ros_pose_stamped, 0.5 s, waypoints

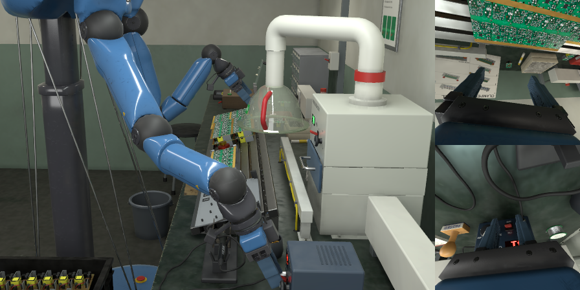R 539 -691 42, 45 -1 -89, 1 100 0, 36. L 502 323 228, 64 16 -75, -6 98 16, 94. Base. Camera 452 -1659 608, -3 96 -28, 100 4 0
right_pose: {position: {x: 0.5388, y: -0.6906, z: 0.0421}, orientation: {x: 0.005, y: 0.973, z: -0.003, w: 0.232}}
right_gripper: {position: 0.0360}
left_pose: {position: {x: 0.5017, y: 0.3229, z: 0.2283}, orientation: {x: 0.000, y: 0.936, z: 0.087, w: 0.342}}
left_gripper: {position: 0.0940}
base: {forward: 0.0000, left: 0.0000, turn_left: 0.000}

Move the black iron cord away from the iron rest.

right_pose: {position: {x: 0.5132, y: -0.6896, z: 0.0553}, orientation: {x: 0.006, y: 0.973, z: -0.001, w: 0.231}}
left_pose: {position: {x: 0.5018, y: 0.3226, z: 0.2282}, orientation: {x: 0.000, y: 0.936, z: 0.087, w: 0.342}}
base: {forward: 0.0000, left: 0.0001, turn_left: 0.000}
